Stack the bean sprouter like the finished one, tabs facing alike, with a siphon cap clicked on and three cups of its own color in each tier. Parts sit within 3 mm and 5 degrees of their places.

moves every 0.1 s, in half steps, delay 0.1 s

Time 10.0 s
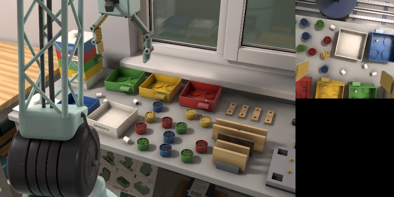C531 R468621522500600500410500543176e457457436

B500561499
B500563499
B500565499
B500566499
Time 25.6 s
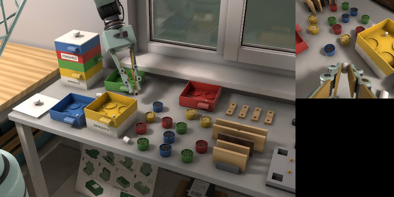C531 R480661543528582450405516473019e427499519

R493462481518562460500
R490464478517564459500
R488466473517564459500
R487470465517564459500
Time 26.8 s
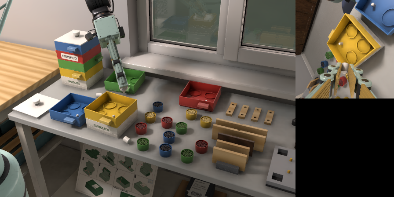C531 R470648519527574438508562578019e422488509

R480506453507560451500
R482510454507560451500
R483512457506558450500
R484514459506556450500
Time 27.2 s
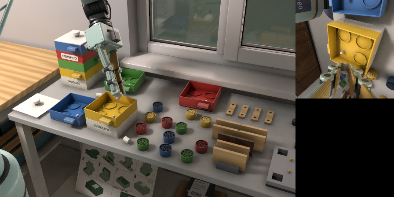C531 R466649509525569432561544566019e422490511

R483520461504556449500
R485524462504554449500
R488526468503546451500
R491524476502538457500
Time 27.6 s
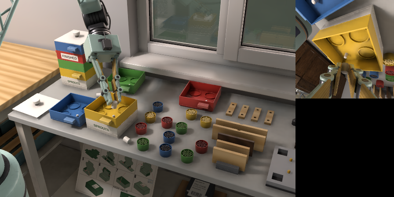C531 R463654501522562425592512537019e425496517

R496518489501524474500
R499508497501510489500
hold
hold
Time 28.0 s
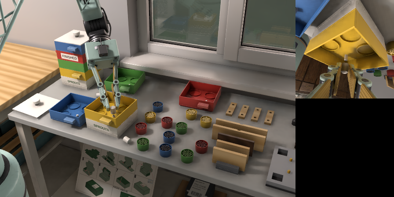C531 R463657500521559422596500526019e426499520

R500506500
R499514502501500503500
R499518502
R500516500
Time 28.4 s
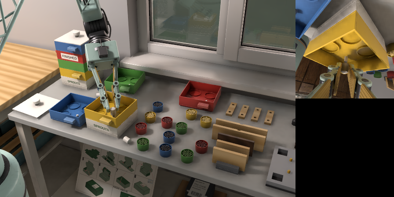C531 R462659500521560423596501526019e426501521

R500516500
R500518500
R500522500
R500524500
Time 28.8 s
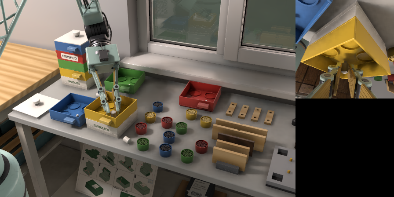C531 R462663500521560423596501526019e427504523

R500520500
R500518500
hold
hold
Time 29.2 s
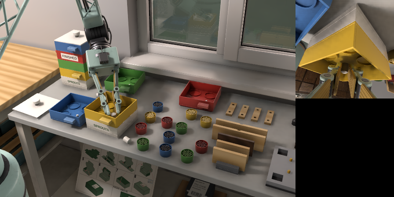C531 R462664500521558421596501527019e427506525

R500506500
R500496500
R498494499
R498494499
hold
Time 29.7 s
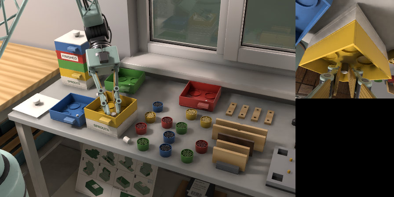C531 R462663500521560423596501527019e427503523

R500498500
hold
R500500500
hold
R500502500
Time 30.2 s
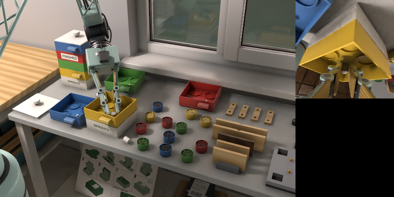C531 R462663500521560423596501526019e427504523

R500502500500498500510
R500502500500498500507
hold
hold
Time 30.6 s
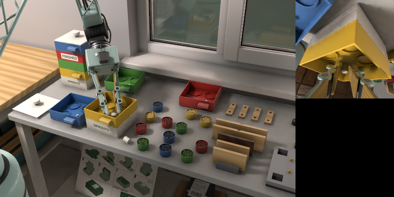C531 R462664500521560423596501527029e427504523

hold
hold
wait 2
R496474514
R495450524502502501500
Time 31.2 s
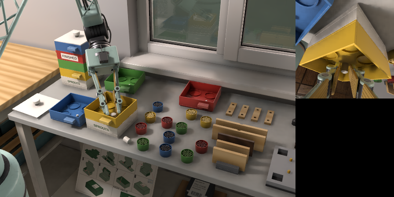C531 R462662501521560423596501527026e426503522

R504444520515504509500
R518458508529504518524
R529462500538506522500
R538468504543506522500
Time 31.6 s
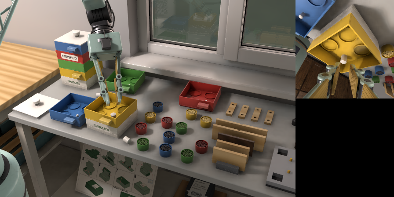C531 R465652504513575435596506526027e428487505

R548472505545504521500
R555476506547502517500
R564484505549498514500
R571490509549494509500
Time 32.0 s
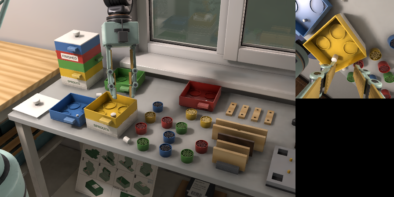C531 R476647505500593463596510527050e434473481

R580500508549492503500
R582516509547488498500
R576548507543484493500
R559580505532482493500
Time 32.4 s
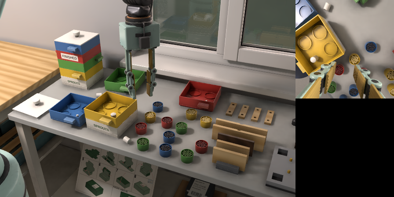C531 R493651507500600495593501538050e443470466

R534592503514488498500
R511582501501496503500
R499552502
hold
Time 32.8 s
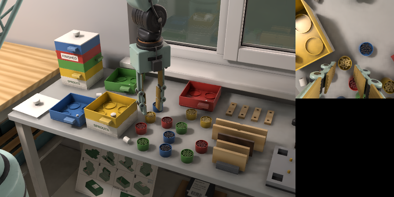C531 R498667508499600500591501542050e455479471

R496500498
hold
hold
hold
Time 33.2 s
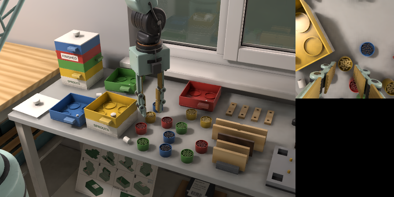C531 R497667507500600501591500542050e455478471

R500512500
R500524500
R500528500
R500522500
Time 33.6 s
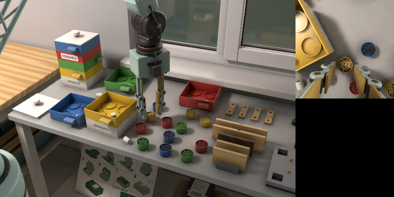C531 R497671508500600501591500542050e458481473

R500516500
R500510500
hold
R500500500
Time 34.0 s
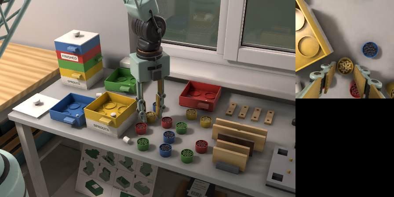C531 R497673508500600501591500542050e459482474

R500500500500500500487
hold
hold
hold
hold
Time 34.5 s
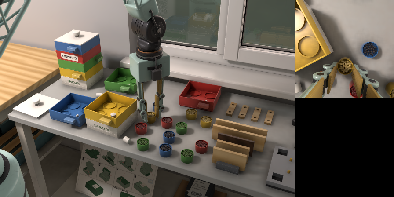C531 R497673508500600501591500542040e459482474

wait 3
R500480500
R500456500
R498422499
R495402502
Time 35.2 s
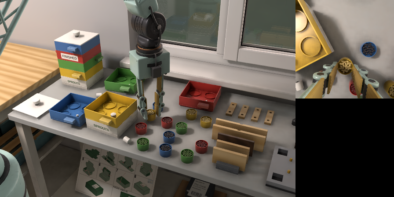C531 R497667507500600501591499542040e453477470

R471394506499504502500
R443404513499510502500
R412428519497512501500
R392456523499512502500
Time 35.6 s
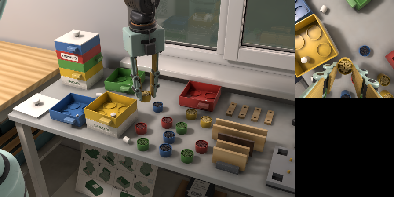C531 R489646509501600501593499538040e435464461

R382488527500512504500
R381506524500512504500
R402530521500510504500
R430544514501508507500
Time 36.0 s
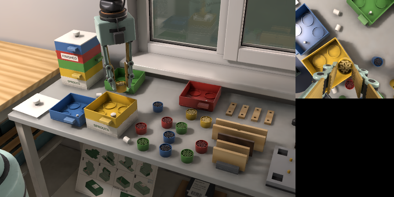C531 R465644514503600500595497530040e422461464

R464534507
R487514500502502505500
hold
hold
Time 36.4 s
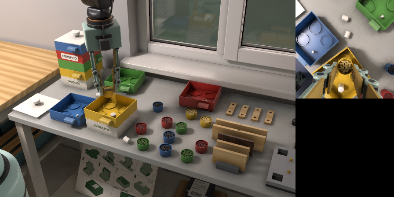C531 R458649516500600501596500527040e423462467

hold
hold
R500518500
R501534498498500499500
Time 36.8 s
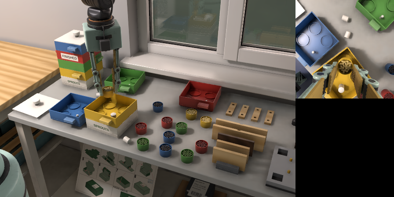C531 R458650516500600501596500527040e424463468

R502544501
R500540500
R500532500
R498522499
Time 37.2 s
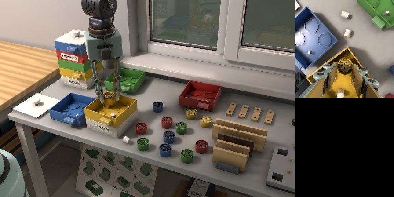C531 R458659516500600499596500527040e428468475

R500514500
R500510500
hold
hold
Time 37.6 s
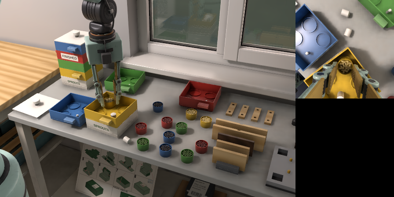C531 R458661516500600500596500527040e429469476

R500502500500500500510
R500500500500500500506
hold
hold
hold
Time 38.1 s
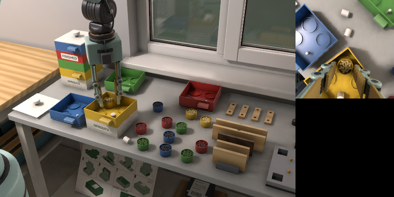C531 R458661516500600500596500527047e429469476

hold
R500468500
R509440500500498500500
R546436497500482500500
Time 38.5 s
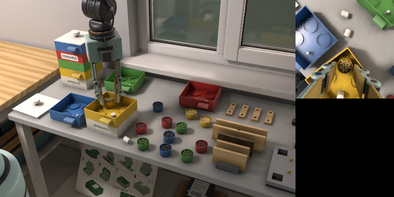C531 R459654515500600500596499527047e426465471

R593460499499464502503
R623484497499454502500
R631502497500450500500
R635518499499450497500
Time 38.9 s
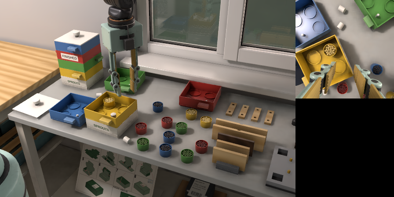C531 R481649515498600501583501556050e437467467

R634524496499452497500
R631530497500452496500
R631536497501450494500
R631544497501450494500
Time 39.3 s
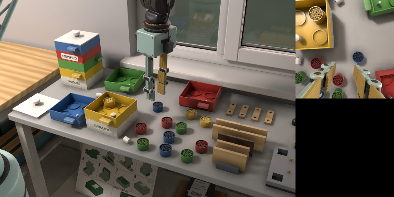C531 R509655515497600500557501582050e455477469

R625550496501452494500
R605554498501458494500
R580550498501464494500
R547532499501480494500
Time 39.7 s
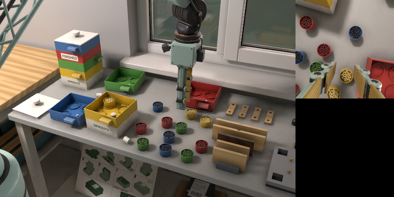C531 R532666514497600500529501596050e472490471

R516512499
R500502500501498494500
R500502500
hold
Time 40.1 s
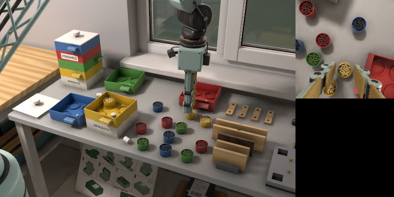C531 R534667514499600500526500597050e473491472

R500502500
R499512502
R499524502501502498500
R502528501
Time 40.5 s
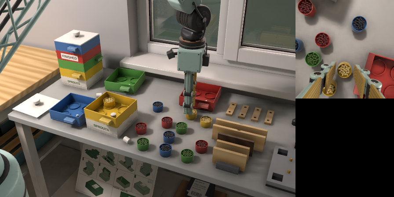C531 R534670514500600500526500596050e474492473

R500522500
R500514500
R500508500
hold
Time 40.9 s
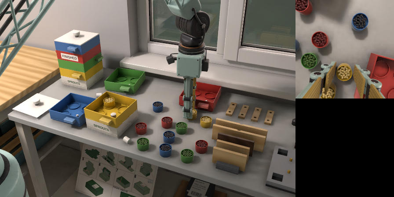C531 R534673514501600500527500596050e475494474

hold
R500500500500500500487
hold
hold
hold
